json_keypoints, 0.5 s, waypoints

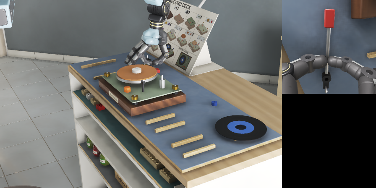R 745 229 35, -15 -1 -99, -99 -6 15, 0, tips 0 -15 157, 30 116 165, 0 7 160, -30 111 167. Base. Camera 290 -1661 795, 19 89 -42, 97 -22 -4
{"arm": {"points": [763.6, 230.2, 153.5, 755.3, 229.4, 33.4, 735.6, 228.3, 36.4], "thumb": [0.0, -15.5, 157.2], "index": [30.3, 115.5, 164.8], "middle": [0.0, 7.2, 159.6], "ring": [-30.3, 110.7, 167.2]}, "base": [0.0, 0.0, 0.000]}

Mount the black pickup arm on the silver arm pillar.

{"arm": {"points": [763.9, 230.4, 158.2, 755.6, 229.5, 38.1, 735.5, 228.3, 41.2], "thumb": [0.0, -8.1, 153.6], "index": [30.3, 104.7, 171.4], "middle": [0.0, -2.7, 154.0], "ring": [-30.3, 102.3, 172.6]}}
